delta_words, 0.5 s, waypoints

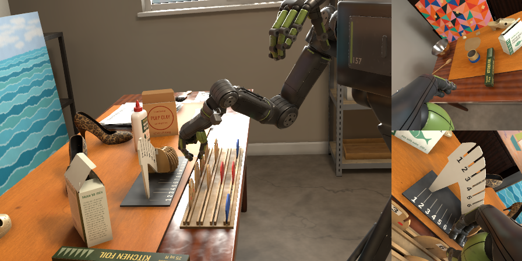R -43 506 1309, 4 98 20, -99 1 12, 13, tips 15 33 124, 24 61 125, 6 61 125, -10 40 66, -22 39 60. L 193 142 900, 0 100 0, 92 0 38, 96, tips 15 12 123, 21 -106 124, 4 -106 125, -13 -107 122, -28 -104 102. Base. Camera 625, -3 31 95, 100 8 0

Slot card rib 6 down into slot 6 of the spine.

R down 25 away 2 tipaway 0 open 1t499500500i500500500m500500500r500500500l500500500 L away 1 B500500500
